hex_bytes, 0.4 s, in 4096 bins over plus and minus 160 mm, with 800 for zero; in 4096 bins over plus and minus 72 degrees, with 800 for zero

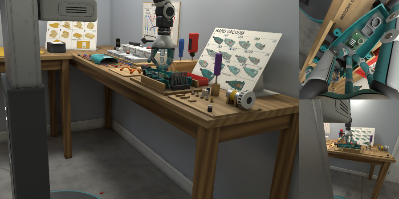R 69 245 1432, 0 100 -3, 97 1 23, 13, tips 0 -15 147, 114 -37 128, 10 14 147, -7 10 147, -112 -37 130. Base. Camera 1179, 1 27 96, 100 -4 0

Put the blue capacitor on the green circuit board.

699AD557C7D77B55D7D678007EF7FF8008008008178178017FB8127FE7E97F67F7800800800
